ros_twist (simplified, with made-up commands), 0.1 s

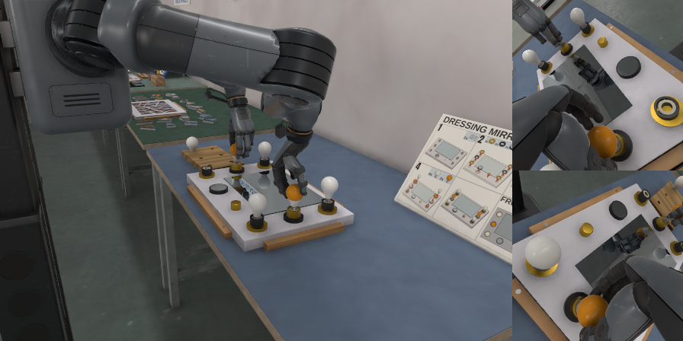R 501 -108 106, 16 -39 -91, -19 89 -41, 36, tips 16 16 123, 26 69 124, 6 67 124, -13 42 58. L 500 252 109, 1 24 -97, 0 97 24, 53, tips 17 -12 124, 27 -81 124, 6 -82 125, -13 -40 67. Base. Camera 20 -869 507, 41 84 -36, 90 -44 1

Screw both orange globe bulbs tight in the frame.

right_twist: {linear: {x: 0.011, y: -0.008, z: 0.000}, angular: {x: -0.01, y: -0.09, z: -1.81}}
right_gripper: {position: 0.021}
right_thumb: {thumb_x: 0.000, thumb_y: 0.000, thumb_z: 0.000}
right_index: {index_x: 0.000, index_y: 0.000, index_z: 0.000}
right_middle: {middle_x: 0.000, middle_y: 0.000, middle_z: 0.000}
right_ring: {ring_x: 0.000, ring_y: 0.000, ring_z: 0.000}
left_twist: {linear: {x: 0.000, y: 0.000, z: 0.000}, angular: {x: 0.10, y: 0.06, z: 1.83}}
left_gripper: {position: 0.053}
left_thumb: {thumb_x: 0.000, thumb_y: 0.000, thumb_z: 0.000}
left_index: {index_x: 0.000, index_y: 0.000, index_z: 0.000}
left_middle: {middle_x: 0.000, middle_y: 0.000, middle_z: 0.000}
left_ring: {ring_x: 0.000, ring_y: 0.000, ring_z: 0.000}
cmd_vel: {linear: {x: 0.000, y: 0.000}, angular: {z: 0.00}}
